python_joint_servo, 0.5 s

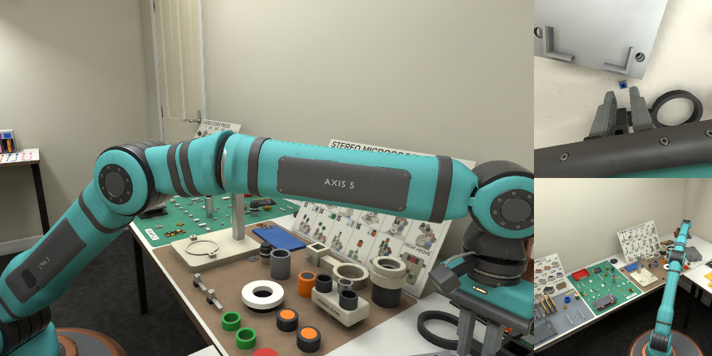R joints 97 43 50 0 87 -55, -55 -985 833, 0 1 -100, 66 75 0, 19. Base. Camera -507 -795 1182, 94 22 -24, 23 -97 0
arm.servo_j([1.688, 0.752, 0.866, -0.001, 1.523, -0.964])
arm.gripper.move(0.019)
base.move(0.000, 0.000, 0.000)

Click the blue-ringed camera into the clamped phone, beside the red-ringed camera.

arm.servo_j([1.688, 0.749, 0.906, -0.001, 1.487, -0.966])
